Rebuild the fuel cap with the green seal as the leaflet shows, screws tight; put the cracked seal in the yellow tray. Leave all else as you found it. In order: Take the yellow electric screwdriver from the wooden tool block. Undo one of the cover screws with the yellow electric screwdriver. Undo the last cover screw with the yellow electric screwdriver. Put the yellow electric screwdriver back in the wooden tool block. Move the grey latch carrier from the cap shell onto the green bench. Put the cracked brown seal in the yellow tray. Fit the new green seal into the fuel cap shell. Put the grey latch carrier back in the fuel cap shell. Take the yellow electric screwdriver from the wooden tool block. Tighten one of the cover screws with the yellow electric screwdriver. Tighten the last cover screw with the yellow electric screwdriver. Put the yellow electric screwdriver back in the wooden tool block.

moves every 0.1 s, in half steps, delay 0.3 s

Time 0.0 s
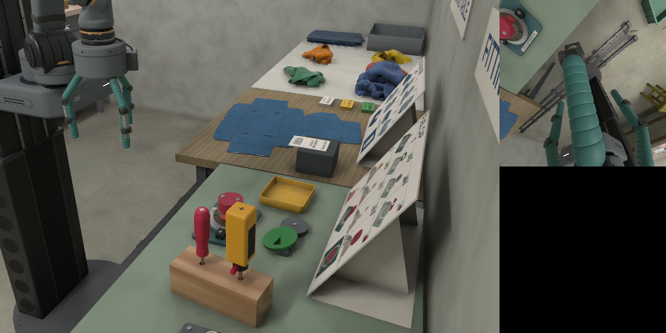C529 R430607470501600500467501406128e395504507

hold
B500495500
B500484500
B500469500
B500455500
B500446500
B500443500
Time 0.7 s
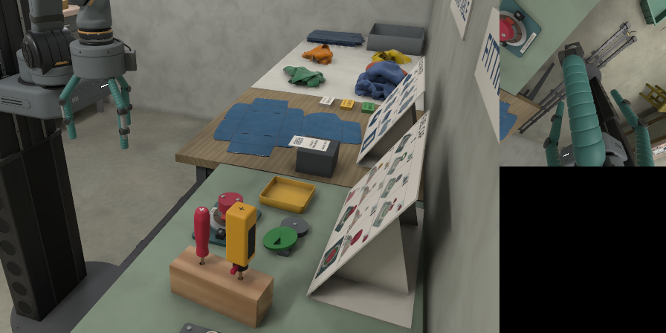C529 R429607466501600500467500406128e394504504

B500446500
B500454500
B499466500
B499481500
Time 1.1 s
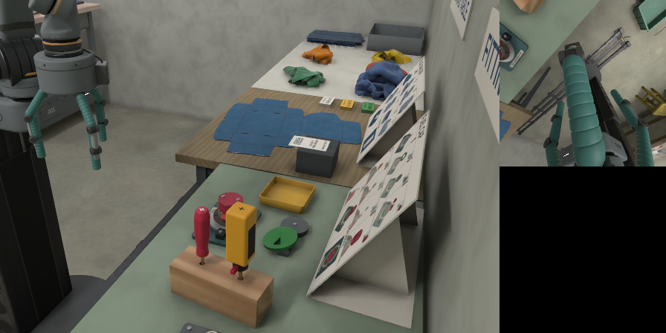C529 R421607443501600500467501406128e387504484

hold
hold
hold
hold
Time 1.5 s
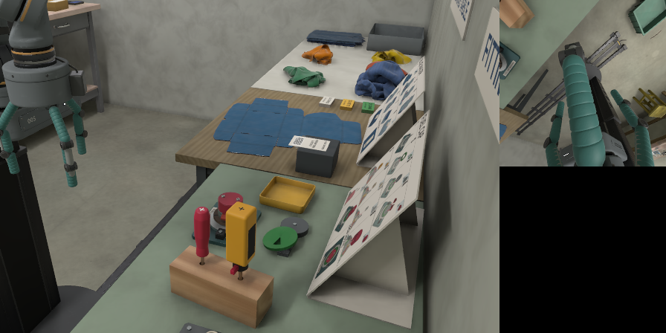C529 R416607431501600501467501406128e381504469

hold
hold
hold
R517498495499498498460
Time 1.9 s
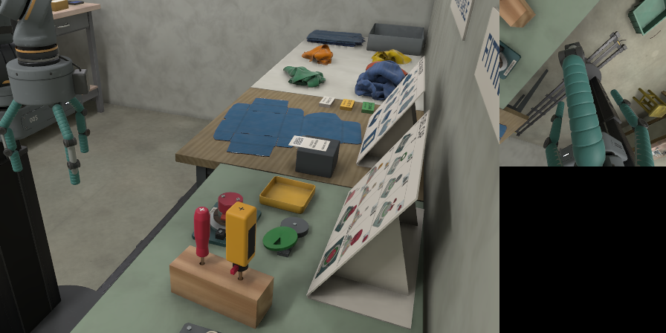C529 R417607432501600500467500406128e382504469

R537498490497496497460
R562498482494494496460
R582496479493492494460
R594494476493490492463
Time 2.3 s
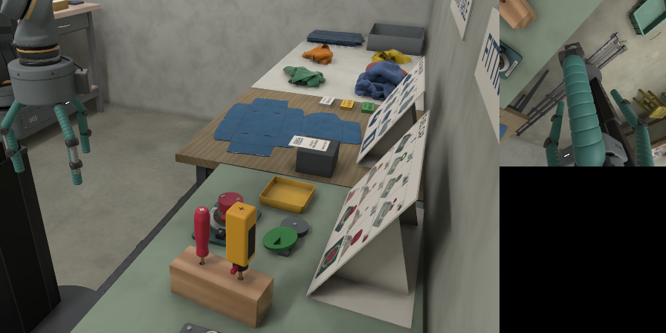C529 R419606431502600500468500405125e382504469

R599496474492488490500
R600496471492488490500
R600494471492490490500
R601494473491490488500
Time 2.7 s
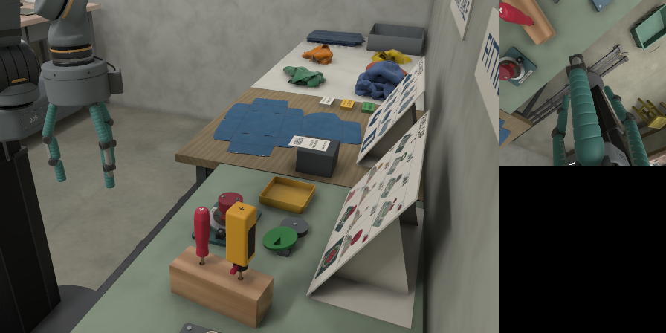C529 R437606427506600495474497404092e391506466

R601494473489488489500
R601492473489488489500
R600492471492490490500
R600494471492490490500
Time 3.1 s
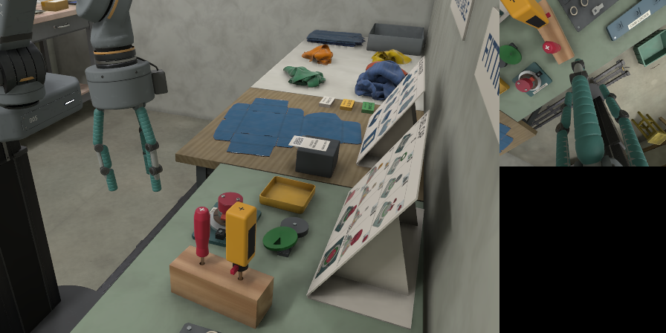C529 R459604421513599491481493402077e404511461

R600494471491490488500
R595494474491490488500
R587494475492490490500
R567496480493492492500
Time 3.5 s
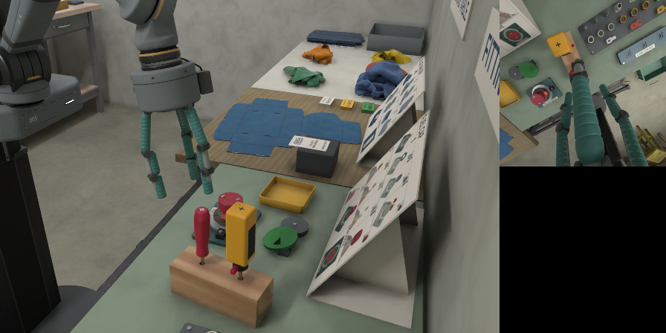C529 R481603415520597487489489401077e417518458

R544498487493496494500
R520496492497498497500
hold
hold
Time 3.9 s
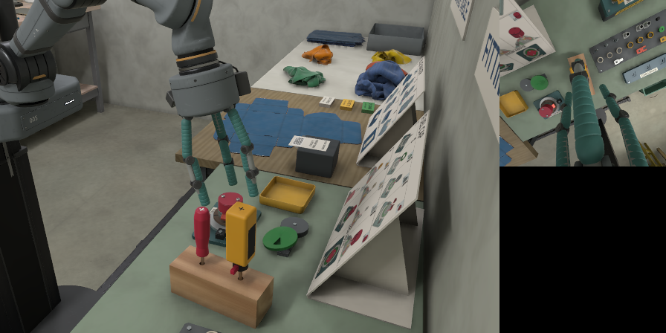C529 R497602411526595483494484401077e428528455

hold
R503514501499500498500
R507530502
R507540502499500498500
